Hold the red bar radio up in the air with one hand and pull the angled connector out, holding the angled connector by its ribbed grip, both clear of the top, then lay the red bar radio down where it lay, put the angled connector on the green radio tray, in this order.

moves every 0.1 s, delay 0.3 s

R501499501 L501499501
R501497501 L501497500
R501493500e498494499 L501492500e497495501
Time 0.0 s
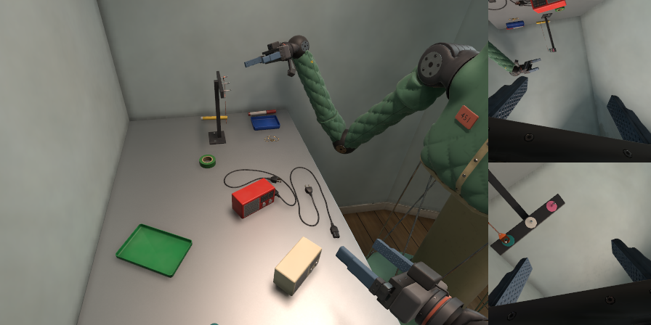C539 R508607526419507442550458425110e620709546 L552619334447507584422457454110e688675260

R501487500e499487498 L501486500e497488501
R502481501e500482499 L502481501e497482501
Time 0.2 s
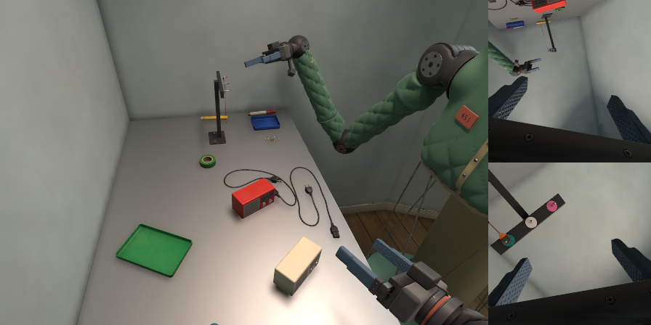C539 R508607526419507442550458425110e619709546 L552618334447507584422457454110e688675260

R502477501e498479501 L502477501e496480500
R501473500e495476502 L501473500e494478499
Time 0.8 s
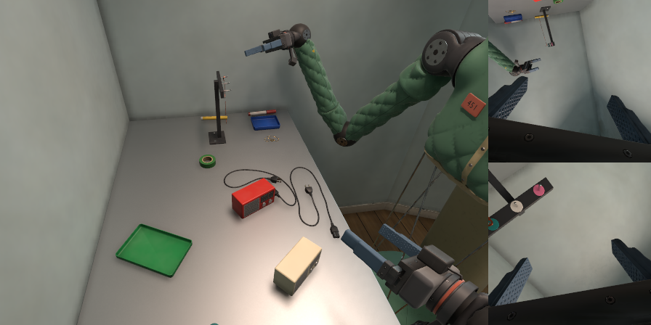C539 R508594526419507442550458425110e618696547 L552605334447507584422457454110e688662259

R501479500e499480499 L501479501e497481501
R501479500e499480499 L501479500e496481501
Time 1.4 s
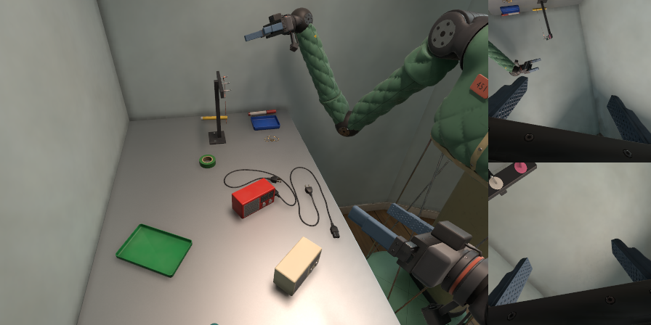C539 R508582526419507442550458425110e619685547 L552593334447507584422457454110e688651259

R501478500e498479499 L501478500e496480501
R501478500e498479499 L501478500e496481501
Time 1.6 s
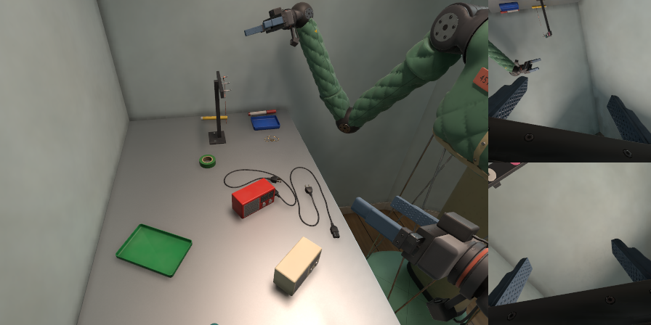C539 R508576526419507442550458425110e619678547 L552587334447507584422457454110e688644259

R501479501e499480499 L501479500e496481501
R501482501e501481497 L502482501e498483502
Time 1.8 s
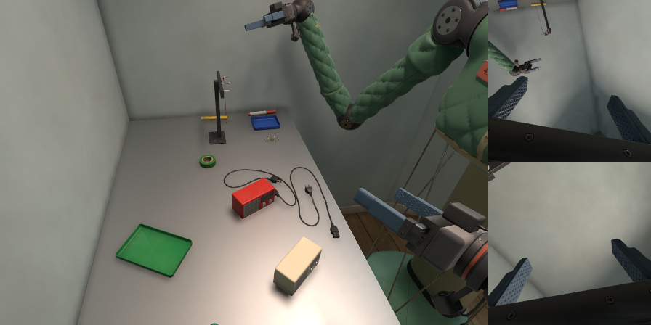C539 R508573526419507442550458425110e619676547 L552584334447507584422457454110e688642259

R502488501e503486496 L502488501e499487503
R502493501 L501493501
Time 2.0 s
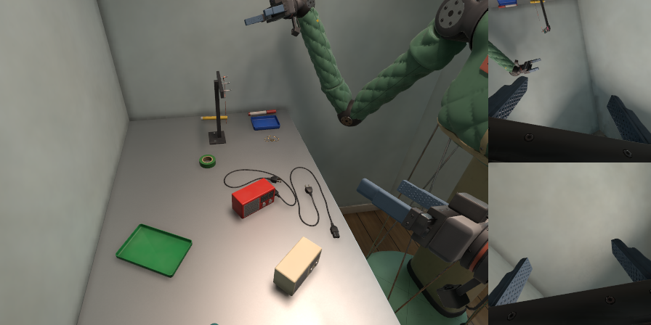C539 R508567526419507442550458425110e619669547 L552578334447507584422457454110e688635259

R501498500
L501498500
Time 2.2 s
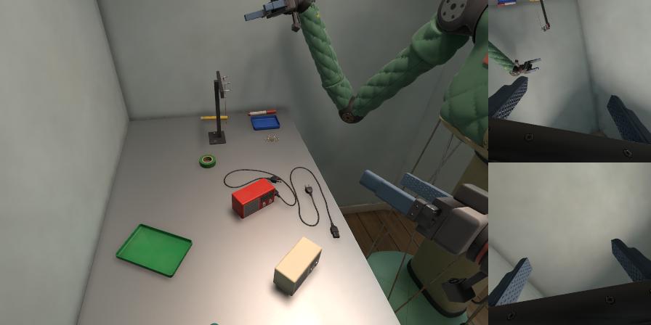C539 R508565526419507442550458425110e619667546 L552576334447507584422457454110e688633260

hold
hold
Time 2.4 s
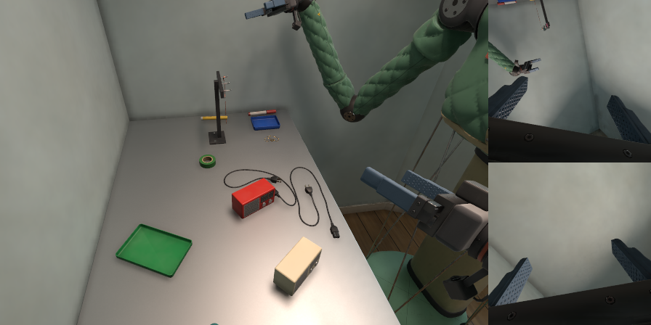C539 R508564526419507442550458425110e620665546 L552575334447507584422457454110e689631260

R502501498502500501460 L499503505498501500500
R502505494504499503460 L496509511495503500500
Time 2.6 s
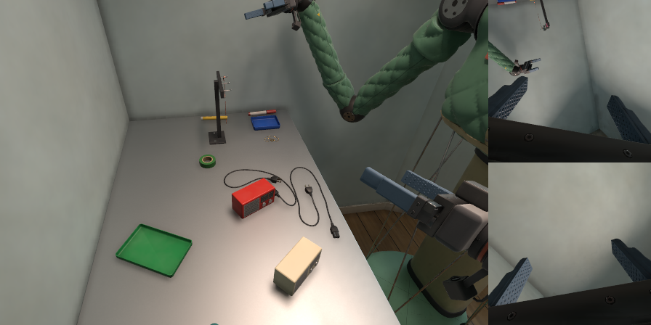C539 R508564526419507442550458425110e620666546 L552575334447507584422457454110e689632260

R500510487507498505460 L490517520490505500500
R499515481510497507470 L485525527486507500500
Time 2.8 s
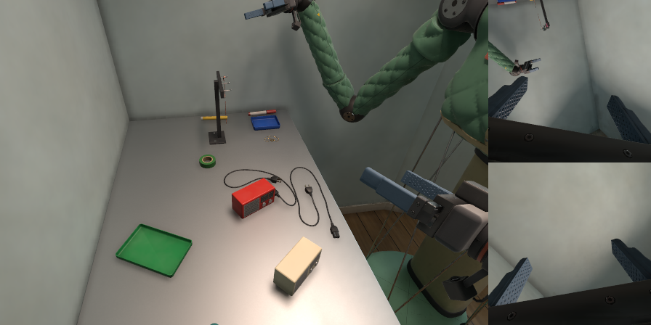C539 R508565525419508442551459424102e620666546 L551576335447508584422456455110e688631260

R499518478511497509500 L483529531485508499500
R500520476513496510500 L483531532484509499500
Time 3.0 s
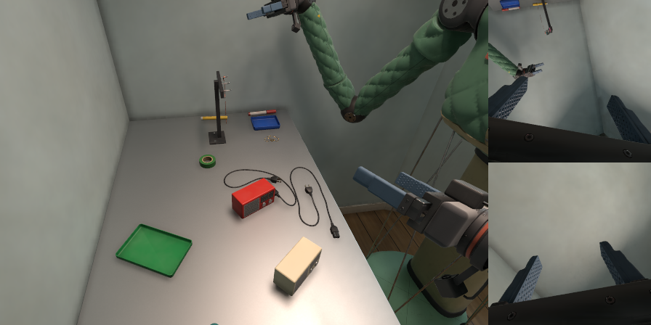C539 R508566524419507441552463423070e621666546 L550579337449512585421454459110e686631260

R501519477513496509500 L484530531483509499500
R501519476513496510500e510506492 L484531533483509499500
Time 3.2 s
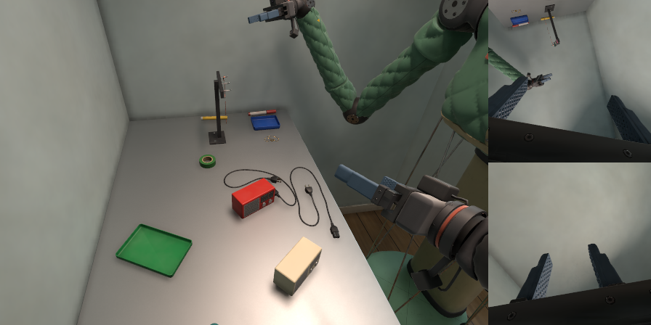C539 R507571517420507440557475422051e625668543 L545587345456524586418450472110e676629259

R500520476513496510500 L483531532483508499500
R500519476513497509500 L483530531483509500500
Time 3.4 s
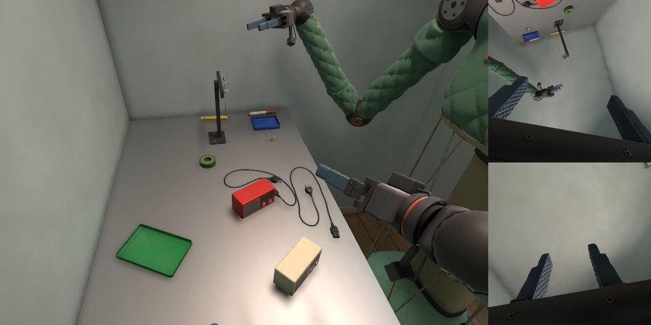C539 R507576512422508438560488421051e628670543 L541594352462535586416448484110e667628260

R500520476513497509500 L482530530483509500500
R500520476513496509500 L482530530484508499500
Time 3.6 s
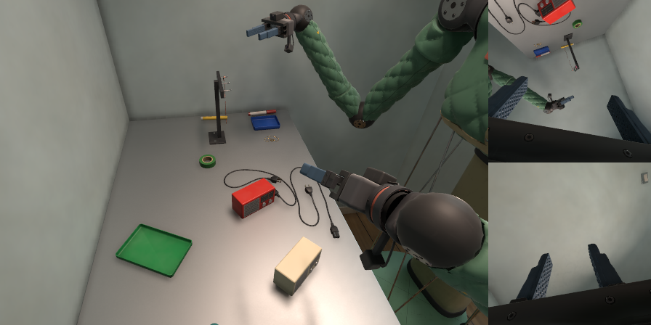C539 R506580506423509437563500423051e631671541 L537601359468545583415447496110e658627262

R500520476513496510500 L482530531483508499500
R500519477513496510500 L483528529483509499500
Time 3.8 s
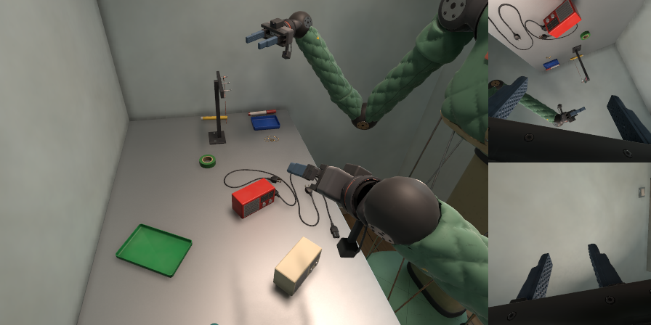C539 R506585501424510436564512424051e634672541 L533608366474556579416447509110e648627265

R500520476513496509500e504501498 L483528529483509500500
R500520475513496509500 L483528529484508500500
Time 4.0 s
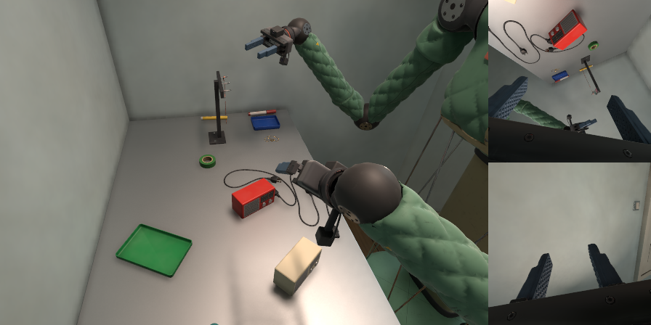C539 R506589497424511435565522427051e635672541 L530614371478563574416449518110e643627267

R500520475513496509500 L483528529484508499500
R500520475514497510500 L482528529483509499500
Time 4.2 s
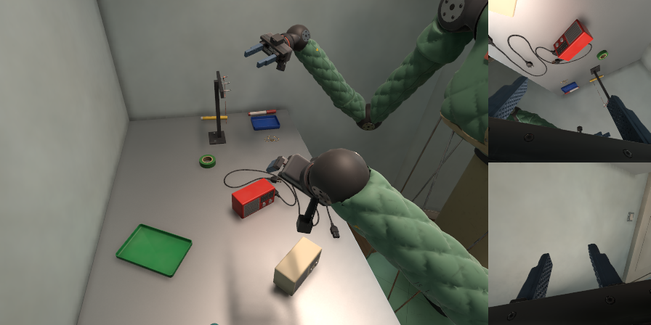C539 R505595490426512434565536433051e638673541 L525622379484574565418453533110e629625274

R500519476513497510500 L481526528483509500500
R500519476513496509500 L482526528484508500500
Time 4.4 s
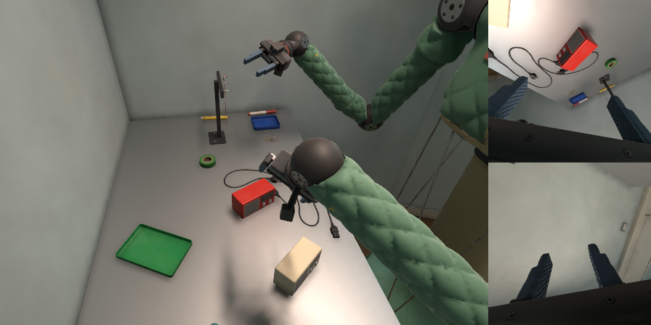C539 R505600485427514433564547440051e640673541 L521629386489582556420459544110e619624280

R500519475513496509500 L483526527484508500500
R500519475513496509500 L482525527484509500500
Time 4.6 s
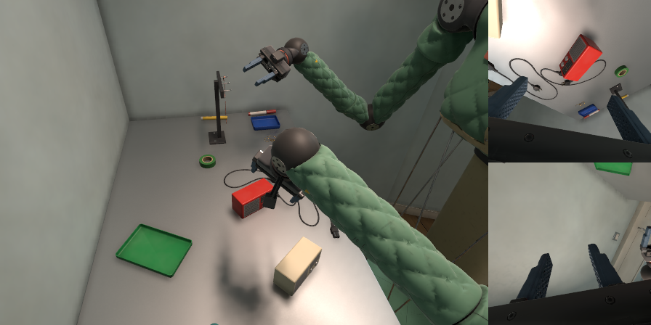C539 R504603481427515433562556445051e640673541 L517634391492587549423464552110e615623283

R501520474513496509500e496500499 L481525528483509500500
R500519475513497509500 L481525526484508500500
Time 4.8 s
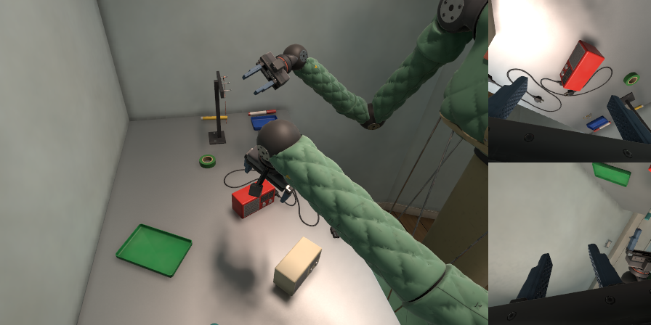C539 R504608476428517433559565452051e641673542 L513640397495592538426471561110e606622290

R500518477512497509500 L482524525485508500500
R501516478511497508500 L483522524485508500500
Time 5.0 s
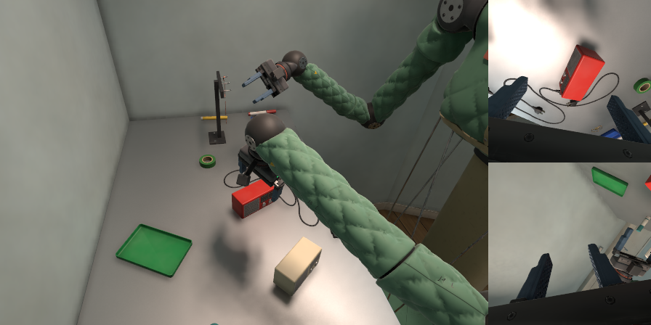C539 R503613470429518432556574461051e641672543 L508646403498596526431479569110e598620298

R501511485509497506500 L488515518489506500500
R501506490506498504500 L494508511493503500500
